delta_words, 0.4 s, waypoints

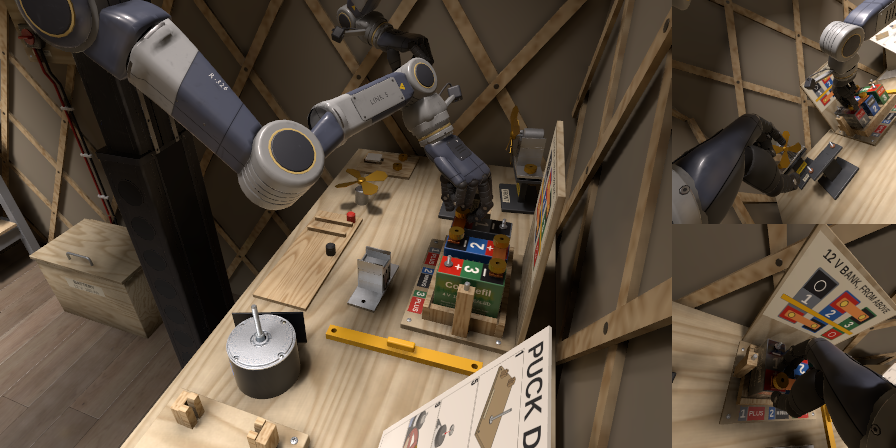R 204 442 665, 0 100 1, 72 0 -69, 31, tips 14 24 124, 24 70 125, 7 70 125, -10 39 62, -22 40 57. L 167 314 981, 36 85 -37, -59 52 61, 31, tips 15 -15 125, 15 -78 125, 6 -43 74, -10 -41 66, -22 -39 59. Base. Camera 574, -3 57 82, 100 5 0

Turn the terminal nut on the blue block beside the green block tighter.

R right 4 up 20 near 11 tipnear 2 ccw 14 tipleft 1 open 1t501500500i500500500m500500500r500500503l500500502 L right 0 tipaway 0 close 1t500501500i500500500m500499499r500500499l500500499 B500500500
